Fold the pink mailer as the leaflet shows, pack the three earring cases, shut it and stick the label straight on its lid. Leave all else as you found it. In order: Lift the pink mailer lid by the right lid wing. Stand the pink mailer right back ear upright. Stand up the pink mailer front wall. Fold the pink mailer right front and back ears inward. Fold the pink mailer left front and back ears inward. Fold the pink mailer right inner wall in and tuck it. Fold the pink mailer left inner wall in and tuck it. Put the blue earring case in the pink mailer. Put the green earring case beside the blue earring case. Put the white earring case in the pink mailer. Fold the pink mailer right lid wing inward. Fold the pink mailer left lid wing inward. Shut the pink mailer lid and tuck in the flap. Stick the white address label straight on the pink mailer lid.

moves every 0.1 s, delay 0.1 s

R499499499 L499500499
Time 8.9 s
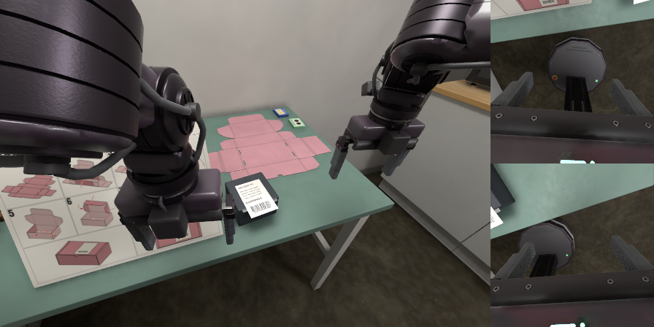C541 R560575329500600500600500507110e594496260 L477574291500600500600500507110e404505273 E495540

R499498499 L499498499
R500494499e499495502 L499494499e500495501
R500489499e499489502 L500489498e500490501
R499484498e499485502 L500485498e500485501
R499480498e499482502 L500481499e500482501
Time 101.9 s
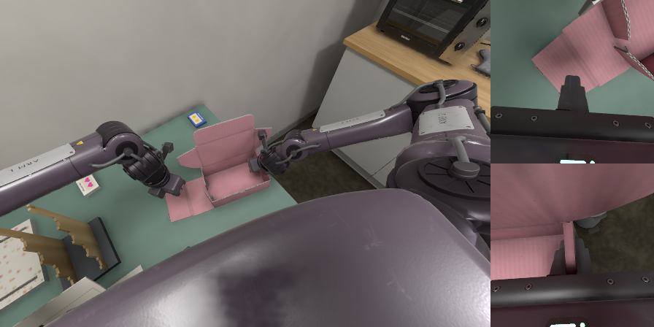C561 R509671351481585548593500537009e591570320 L437659311504600504598497479000e385567257 E474560

L471525486497474502500
L477528489498479501500
L484529492498486501500
L492518496499493501500
L498505499
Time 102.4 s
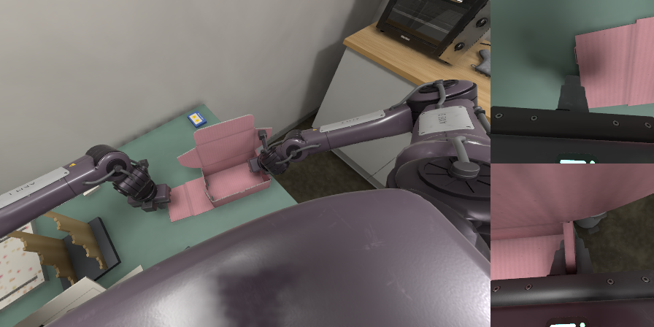C561 R509671351481585549593500536009e591570320 L425673305500600500598500518000e384574252 E474560

hold
hold
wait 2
L501500500
R500506500
hold
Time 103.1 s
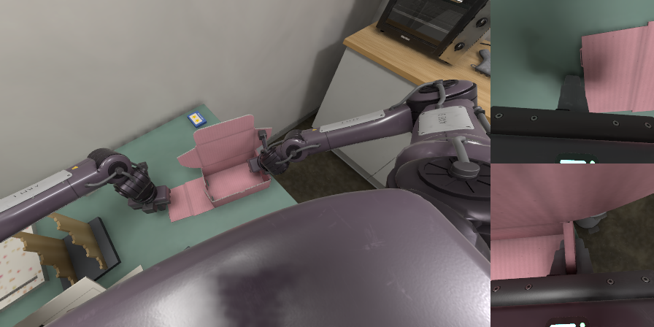C561 R509671351481585548593500537009e591570320 L424673306500600500598500518000e384574252 E474560

hold
L502501500
L504503501
L506502502
L506500502
L505500502
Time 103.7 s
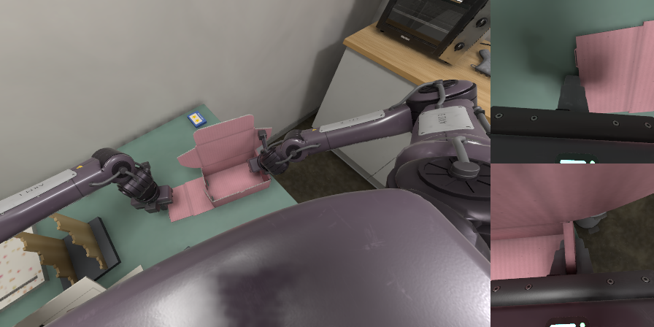C561 R509671351481585548593500537009e591570320 L426674306500600500598500518000e385575253 E474560

hold
hold
L504498501502500499500
L504497502509500501500
L504497502517500502500e486496478
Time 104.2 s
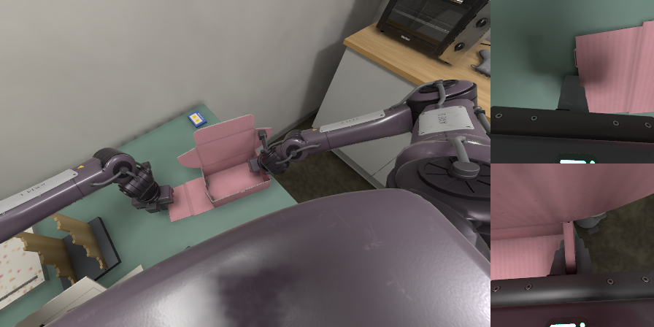C561 R509671351481585549593499536009e591570320 L426674306498600505598501519000e384575251 E474560

L505497501521499502500
L505496501522498501500
L505496501517494499500
L505496501511491497500
L505497501508490495500
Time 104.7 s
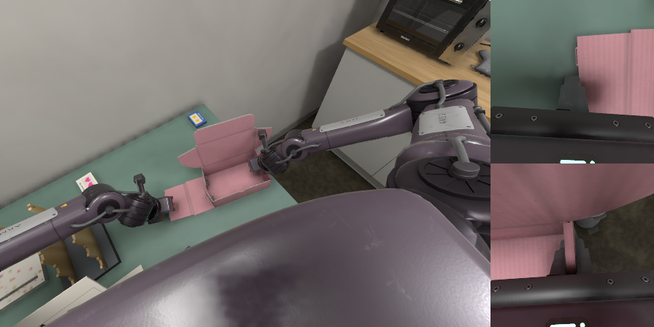C561 R509671351481585548593499537009e591570320 L427673307494593536596496527000e378575237 E474560

L505498501507490494500
L505498501507491488500
L505496501507493480500
L505495501507498477500
L506493502506503477500
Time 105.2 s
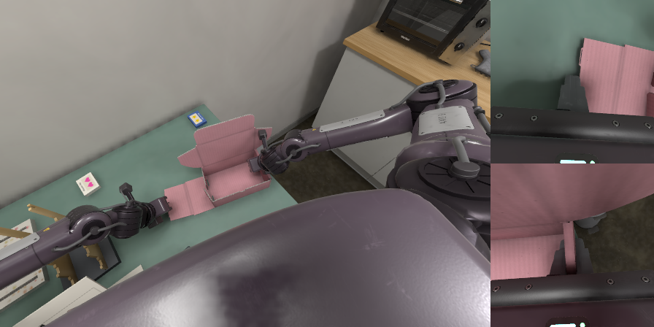C561 R510671351482585548593499537009e591570320 L428672307512587547586467538000e374574224 E474560

L508489503505505480500e496492485
L512483505504504484500e497492492
L519472507500503493500e498493502
L525463509496503500500e498491514
L530462511494503504500e500492527
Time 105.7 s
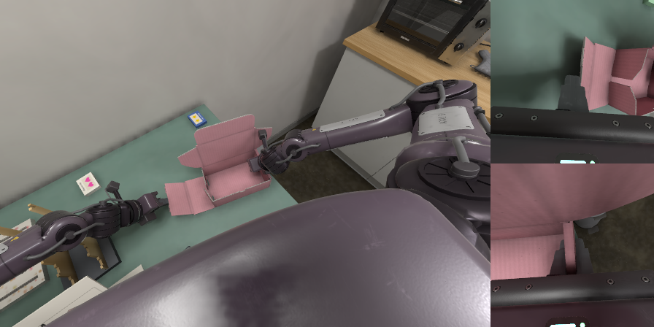C561 R510671352482585548593499537009e591570320 L435659310534581547580448532000e373569221 E474560

L533466513494503505500e504493538
L536471515493503505500
L538475516493502505500
L541480517493502505500
L540485516493502505500
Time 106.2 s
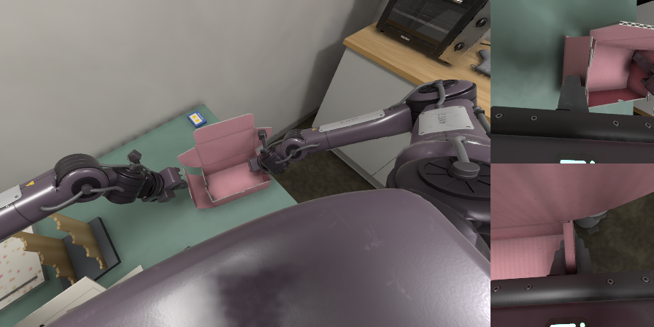C561 R509671351482586548593499536009e591570320 L454644317529589535585460533000e379566246 E474560

L526491510495501504500
hold
hold
hold
hold
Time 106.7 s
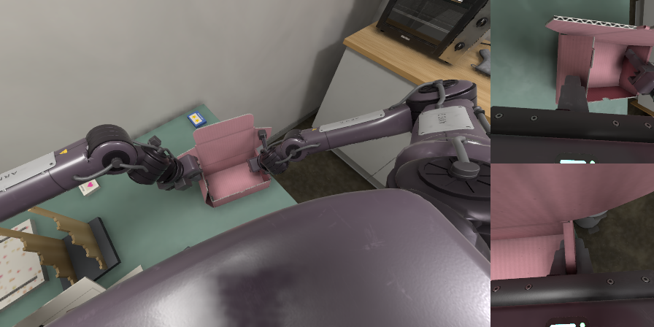C561 R509671351482585548593499536009e591570320 L461642320526592530587464534000e384566256 E474560

hold
L507505507500499505517e511498517
L512510514501499510540e524498532
L513512515502499512500
L509513512503498511540
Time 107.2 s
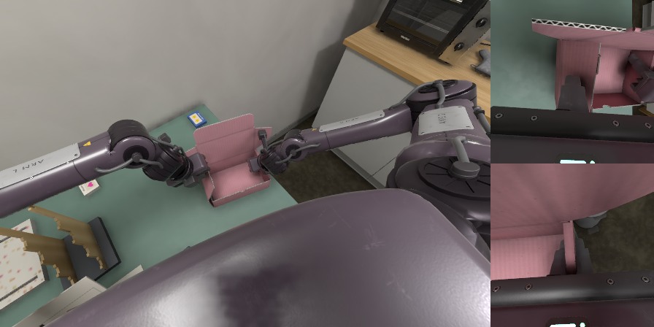C561 R509671351481585548593500536009e591570320 L465645324514594532590474535000e392566266 E474560

L503514508504498511540
L497514506505499512540
L494515507505499512540
L492517507505498512524e516511509
L493518507505499512500e516518506
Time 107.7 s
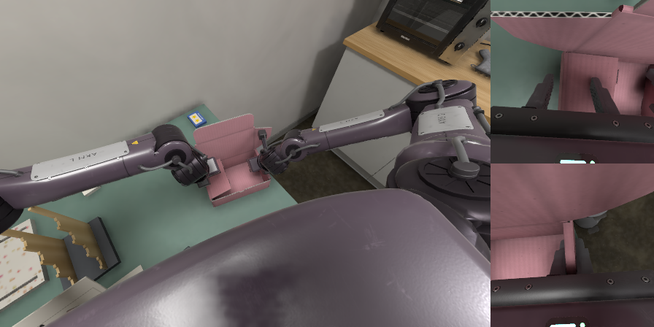C561 R509671351482585549593500536009e590570320 L463654329493591540593492536064e402569273 E474560

L495518507505499511486e517521504
L497518507506499508500e511522499
L498518506506500504473e505519494
L497518505505500502500e500518491
L496516503503500502461e499517490
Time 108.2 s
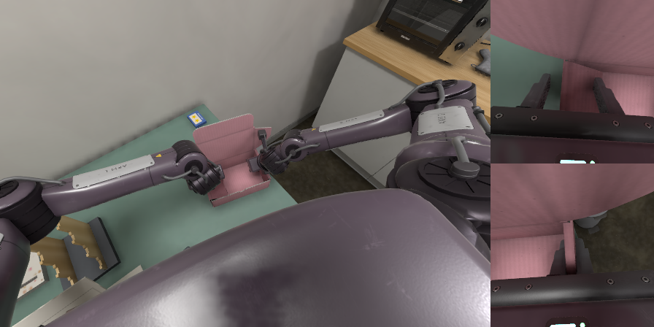C561 R509671351481585548593500536009e590570320 L462663332482585549593499536047e406580272 E474560

L494511501501500501500e497511491
L493506500500500500488e495505493
L494506500500500500494
L494508499500499501490
L494508499499499501490
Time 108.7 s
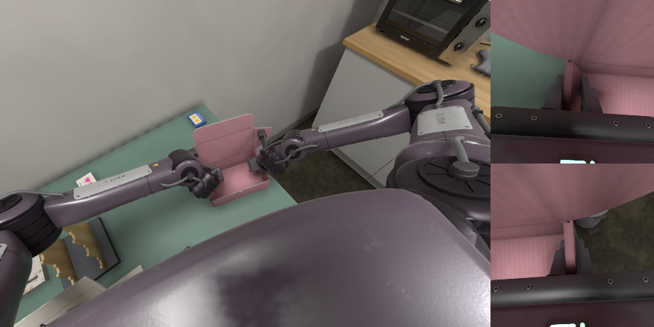C561 R509671352481585549593500536009e590571321 L461666333483584551593497536020e404583269 E474560

L495508500498500502490
L496508500498500503491
L496508500498500503491
L496508500499500502491
hold
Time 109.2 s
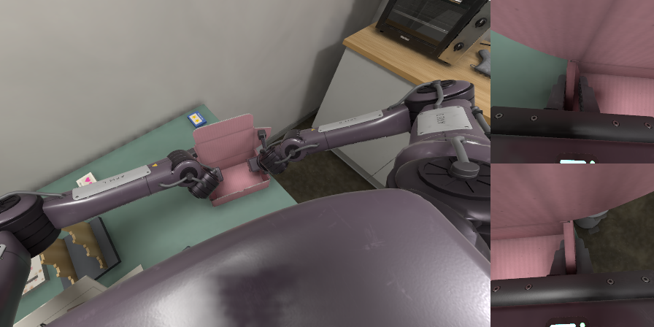C561 R509671352481585549593500536009e590571321 L460666333482584551593498536015e404583269 E474560

L497508500499500502493
L498508500499500501494
L500507501499500500495
L500507501499500500495
hold
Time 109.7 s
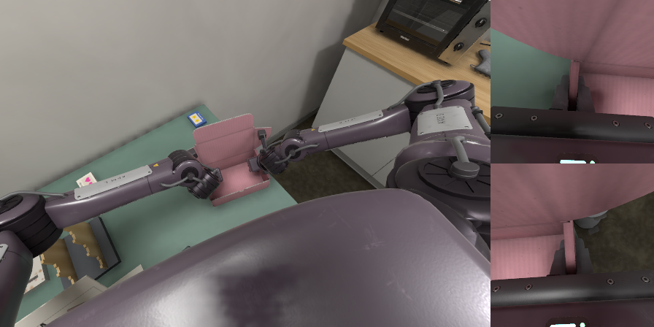C561 R509671352482585549593500536009e590571321 L460666333480584550593500536009e405584270 E474560

L500507501499500499508
hold
hold
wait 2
L500508501
L500509500500499499508
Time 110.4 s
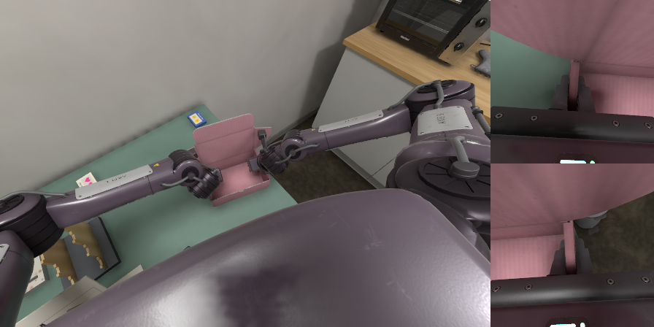C561 R509671352482585549593500536009e590571321 L460667333480585550593500536010e405584269 E474560

L500511500
L500511500500500499500
L501511499
L501511499
hold
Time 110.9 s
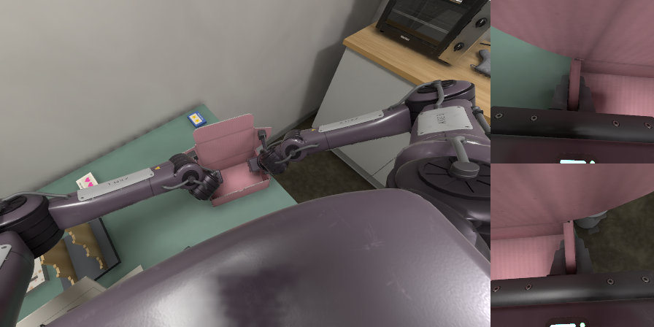C561 R509671352482585549593500536009e590571320 L460670333481585549593500536010e406584269 E474560

hold
hold
L500500500500500500500
hold
hold
hold
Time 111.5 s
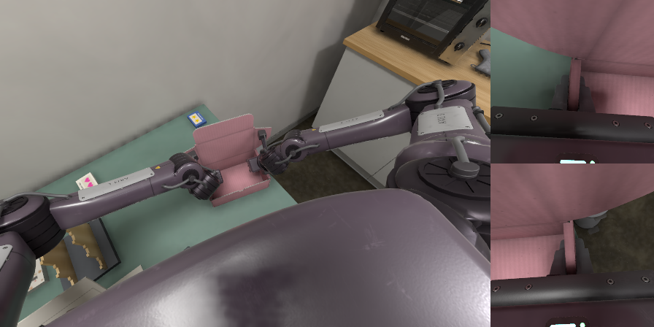C561 R509671351481585549593500536009e591571320 L460670333481585548593500536010e406585268 E474560

L500499499500500500500
hold
hold
hold
L500500500501500500517
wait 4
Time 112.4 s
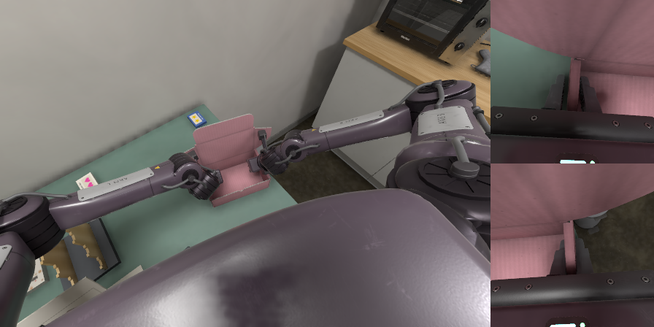C561 R509671351481585549593500536009e591570320 L460670333481585549593500536027e405584268 E474560

hold
L499500499
R498503499 L500497499501500500500
R497501499 L500490499502501499500
R494501499500500500500 L498475495503507497500
R490501498 L494464490503512495500
R485501497501499500500 L489466486500514493500e463470481
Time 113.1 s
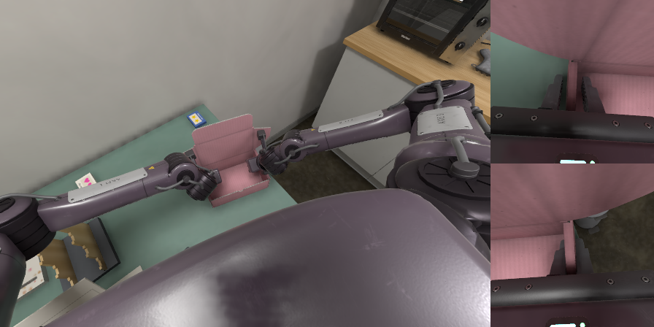C561 R507671350481585549593500536009e588571320 L459663331487584553596496529027e396579264 E474560

R480501496501497500500 L486473485497514491500e465471476
R476501496500497500500 L483476484495513491500e467475470
R474501496500497500500 L480480483495511492500e473480468
R474501496500497500500 L479489486497505495500
R474501495500497500500 L479497490499499498500
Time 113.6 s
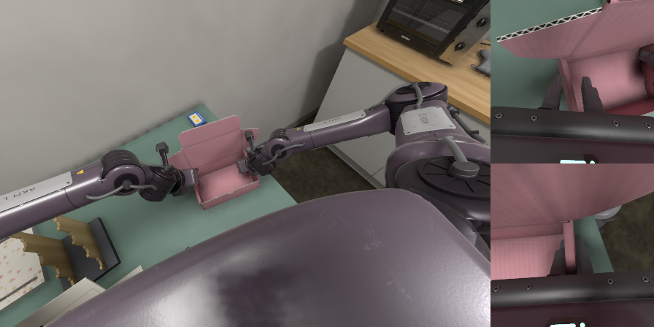C561 R496671349479585548591499541009e581576324 L450649323512587548598483508027e380566249 E474560

R477501495500497500500 L480500492499497500500
R481501496500497500500 L483500493
R487501497 L489500494500498500500
R492501498500499500500 L493500496
R496501498
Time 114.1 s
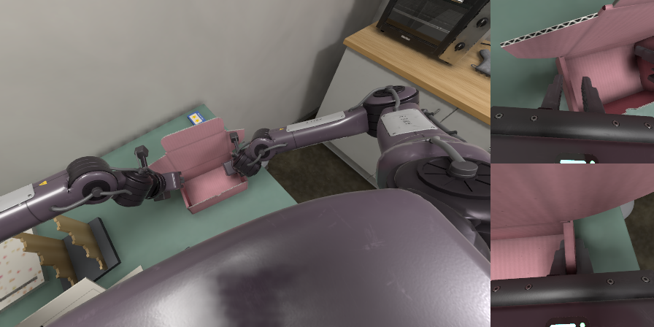C561 R486671348477585547590499545009e574579326 L442649319510588547598482512027e377565241 E474560

R499501499
hold
hold
R500499499
hold
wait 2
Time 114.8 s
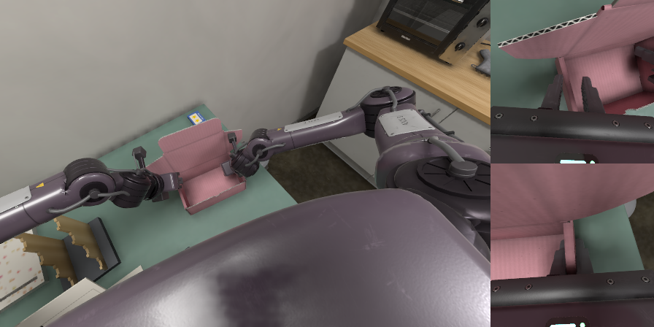C561 R485671348477585546589500545009e574579326 L441649319510588547598482512027e377565241 E474560

R501499500500500500517
hold
hold
R500500499
hold
hold
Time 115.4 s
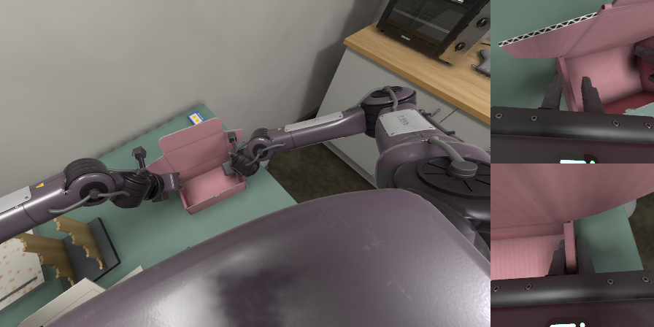C561 R485670348477586546589500545025e574579326 L441649319510588547598482512027e377565241 E474560

R500498499 L500498498500501501500
R500482497500494503500 L503488490497505503500
R501463494499488506500 L505475481493510506500
R504460492496485506500 L507468476491512508500
R505468492493485504500 L507467475491513508500
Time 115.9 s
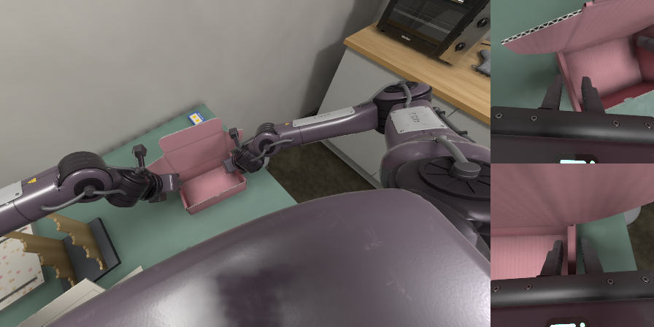C561 R486660346467585541583505555026e584572324 L443642314509591540599489503027e377560244 E474560

R504474493491485502500e515479498 L505468476491513508500e505475516
R505478495490485501508 L504470477491512508500e506471518
R519487511493493499500 L501481484494508505500e504477512
R535497530498502498516 L500493493e501490505
R542501539501506497500 Le500500501
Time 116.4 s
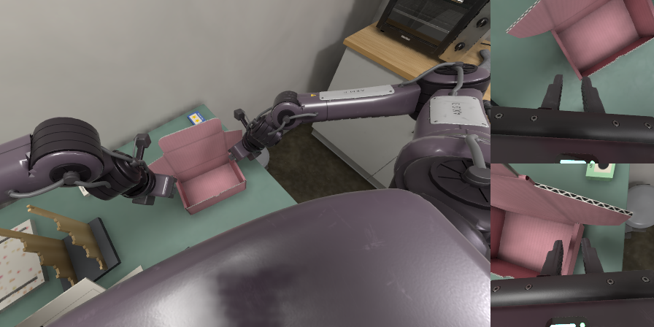C561 R493649348458588522570516570026e593562320 L444628304505596526599500484027e379548250 E474560

R542501541501507497526 L501499499
R538501543501508496500
R532501547502509496513
R516500551502509496500
R499499552502510495510
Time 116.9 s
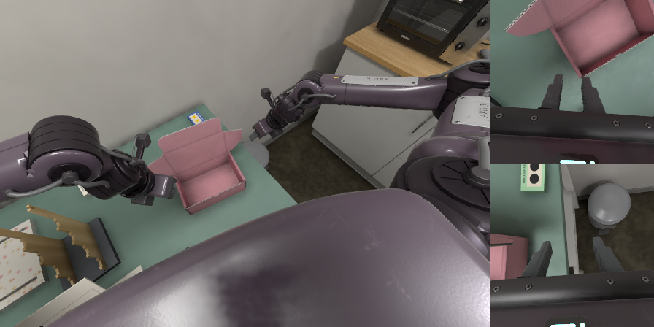C561 R513650373468590529580510559065e594561319 L444628304505596526599500484027e378549250 E474560

R481498549502510495500e457507529
R468498544502509495509e448506530
R461496541502509496500e440506528
R460496537502508496500e437504523
R474497522e457503513
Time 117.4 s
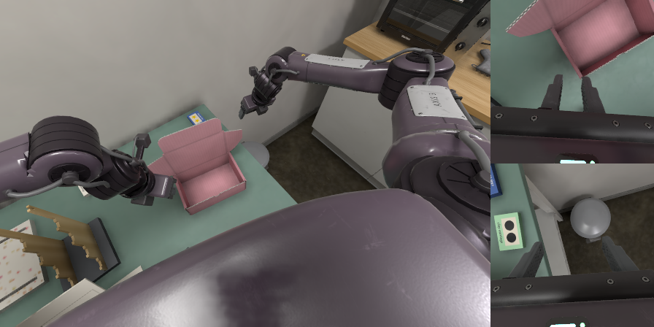C561 R500650399481591536590502544084e567564333 L444628303505596526599500484027e379549249 E474560

R490498506501502499500
hold
hold
hold
hold
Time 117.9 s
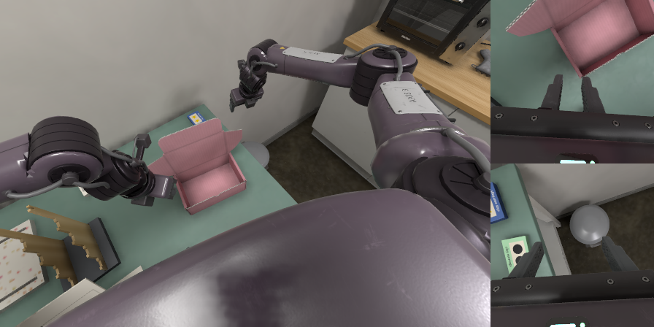C561 R495649403483591537591500541084e564564334 L445628303505596526599500484027e378549250 E474560

R500499499
L499500498
hold
R501499498
hold
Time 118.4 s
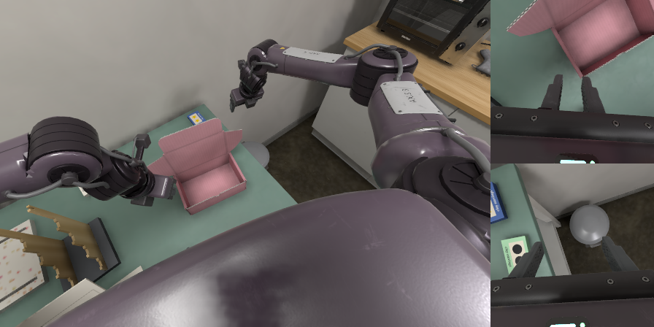C561 R495649403483591537591500541084e564564334 L444628303505596526599500484027e379549249 E474560

hold
R500499499 B501501504
B505502517
B510505534
B515507549
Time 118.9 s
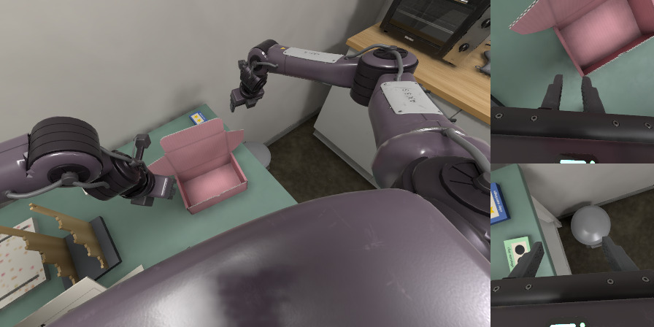C561 R495649404483591537591500541084e560564336 L444628303504596526599500484027e376549248 E474560

B517509555
L497500499 B516508553
B513507542
B508504526
L504498497500500501500
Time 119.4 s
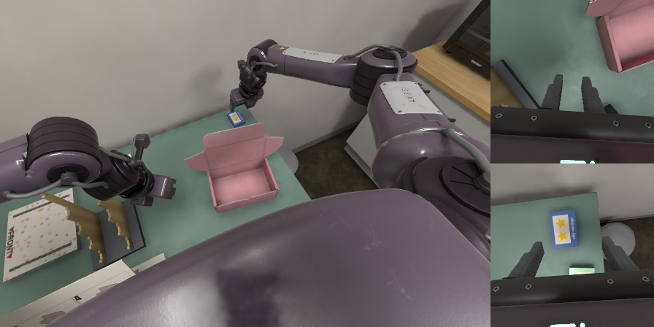C561 R496650403484592537591499541084e565564334 L445628303505596526599499484027e380549248 E474560

hold
hold
hold
hold
hold
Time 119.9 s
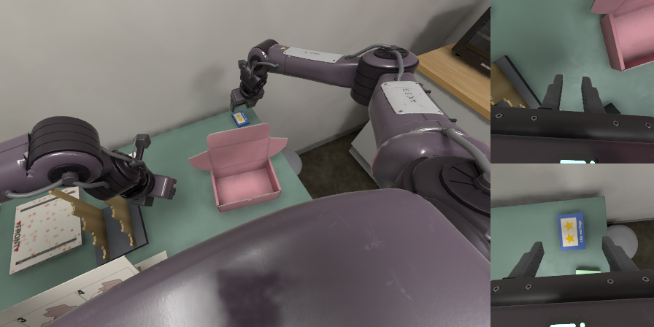C561 R495650403483591537591500541084e563564334 L444628303504597526599500484027e378549250 E474560

hold
hold
hold
L501499499
R499506500
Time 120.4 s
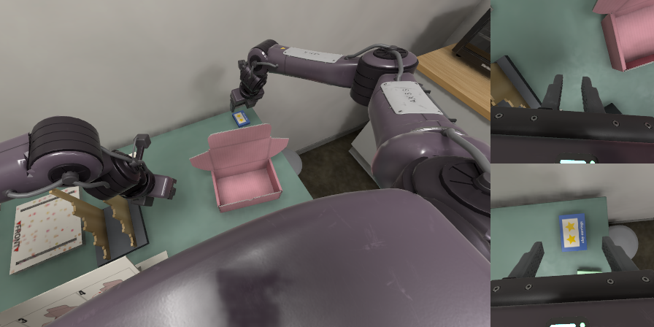C561 R495649403483591537591500541084e564564334 L444628303504596526599500484027e379549250 E474560

R497523504 L499500499
R495536507
R495540507
R496537506
R498529504
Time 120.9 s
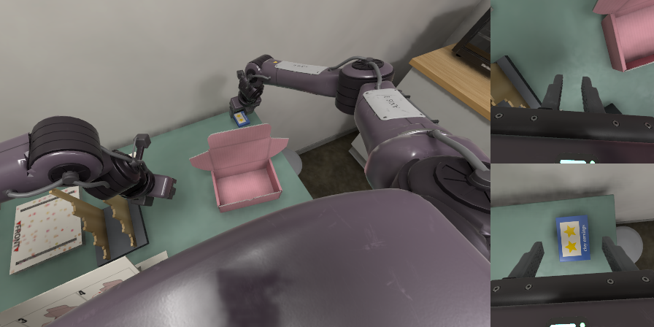C561 R494666407484592537591500541084e554573333 L444628303504597526599500484027e379549249 E474560

R499517502
R500507499
hold
hold
R501499499500500500460
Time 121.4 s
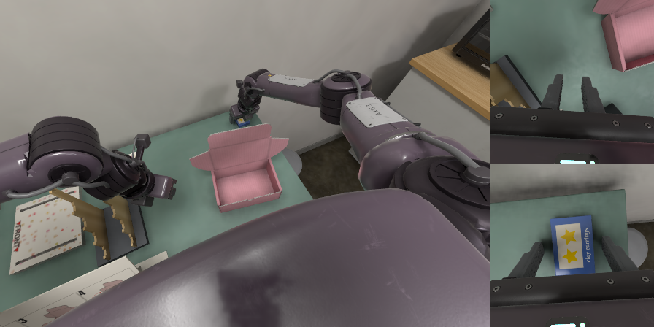C561 R493673408483591537591500541084e551575333 L444628303504596526599500484027e379549249 E474560

R500499499500500500460
R500499498500500500460
hold
R501498498500500500460
R500498499500500500460
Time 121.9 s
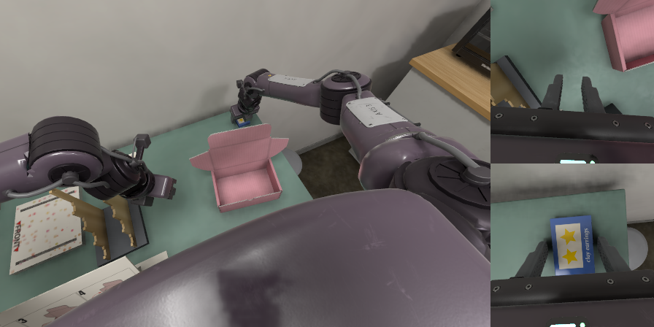C561 R493673408483592537591500541057e551575333 L444628303504597526599500484027e379549249 E474560

R500499499500500500490
R500499499501500500490
R500499498501500500490
R501499498500500500490
hold
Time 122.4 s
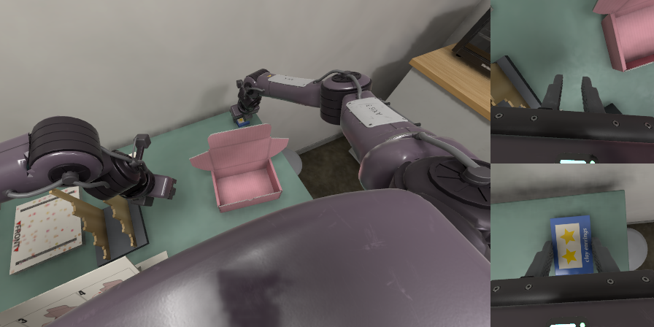C561 R493673408483591537591500541053e551576333 L444628303504597526599500484027e379549249 E474560

hold
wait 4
R500498498
R501498498
hold
hold
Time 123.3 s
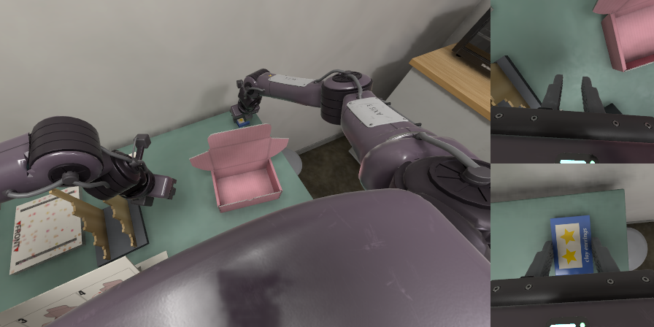C561 R493673408484591537591500541053e552575333 L444628303504597526599500484027e379549249 E474560

hold
R500481498e502489504
R500465498
R500458499
R505461497499500499500
R527469491498500496500
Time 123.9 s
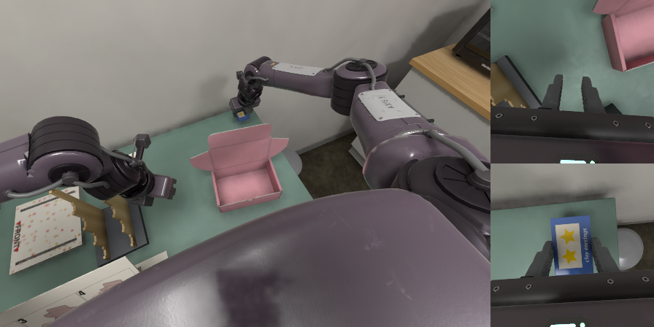C561 R494658408484591537591500541053e558567334 L444628303504597526599500484027e379549249 E474560

R551479484496499493500
R562482481495499492500
R563482481495500492500e536483490
R563483479495500492500e533482489
R561484476495499492500e532487486
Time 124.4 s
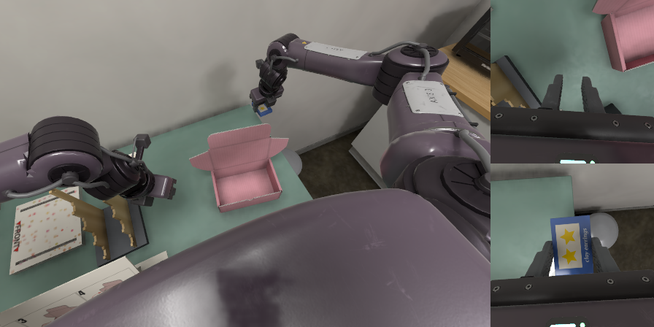C561 R522647399495595530590491542053e580558329 L444628303504597526599500484027e378549249 E474560

R557487469495498493500
R553489462495498494500
R547492454496497496500
R540495448497496498500
R535498444498496499500
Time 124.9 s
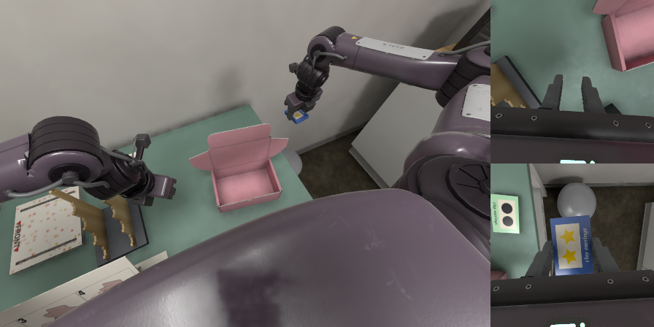C561 R551641379504597523587485547053e602553312 L444628303504597526599500484027e378549249 E474560

R529500441498496500500
R521502439499495501500
R511503438499494502500
R490503442500493504500e516493465
R469503449501493505500
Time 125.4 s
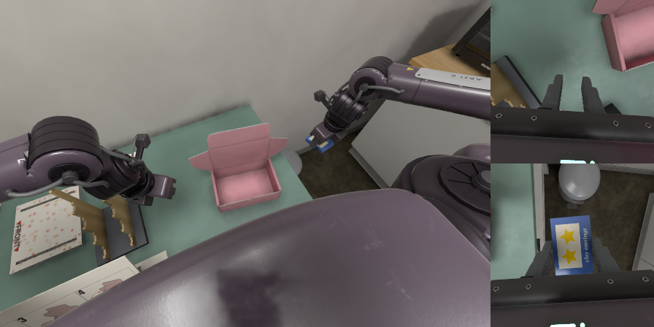C561 R562642347500598521582487556053e617548288 L444628303504597526599500484027e378549250 E474560

R452503463502494506500
R441505474502494507500
R436505480503494507500
R436503481503495507500
R436502481503495507500
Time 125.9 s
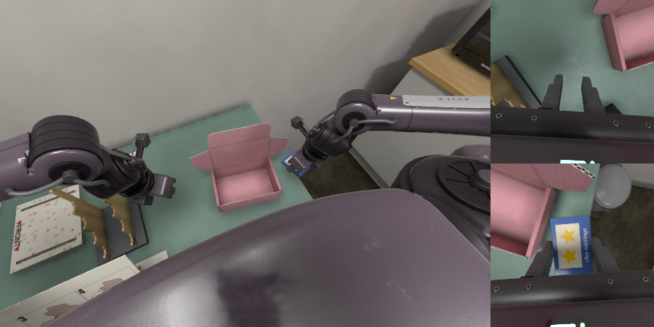C561 R532645330486596525576494565053e610553302 L444628304504597526599500484027e378549250 E474560

R436503481503495507500e460518549
R435503481503495507500e453519548
R440502483503495507500e452517539
R463501488e470513522
Re491504507
